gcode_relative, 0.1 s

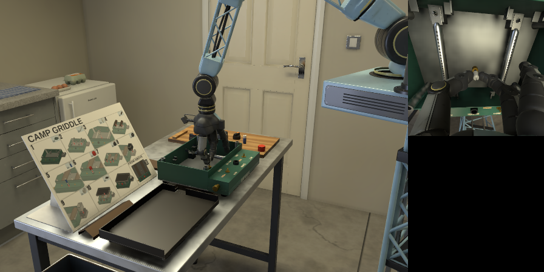R 559 319 68, 2 -7 -100, 35 -93 7, 7, tips 0 -16 175, 30 100 174, 0 14 177, -30 95 176. Base. Camera -404 1228 611, 70 -64 -33, -68 -74 -1

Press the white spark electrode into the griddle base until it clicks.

G91 G1 X0.2 Y0.3 Z-2.1 A0.0 B0.0 C0.0 S0.0
